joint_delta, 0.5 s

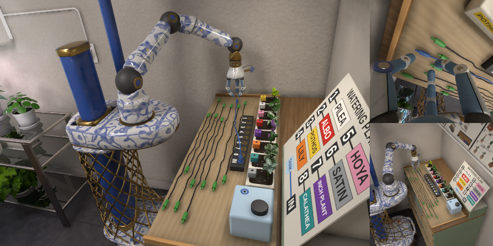R joints -72 55 -44 83 39 59 109, 445 375 73, 1 -4 -100, 2 -100 4, 35, tips 0 -45 147, 14 8 147, -14 8 147. Torso joints 582. Base. Camera 622 -910 661, -31 81 -50, 95 29 -11

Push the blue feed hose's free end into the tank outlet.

R500503504504506489504501t500500500i500500501m500500500 B500500500
